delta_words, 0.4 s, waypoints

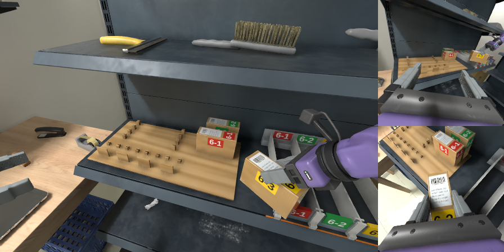R 209 324 281, -35 78 51, 82 -1 58, 53. L -366 295 254, 74 9 66, 67 0 -75, 94. Base. Head 0 34. Camera 1398, 0 57 82, 100 0 0

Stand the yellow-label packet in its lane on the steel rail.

R right 163 near 3 cw 29 close 3 L right 0 tipaway 0 B500500500
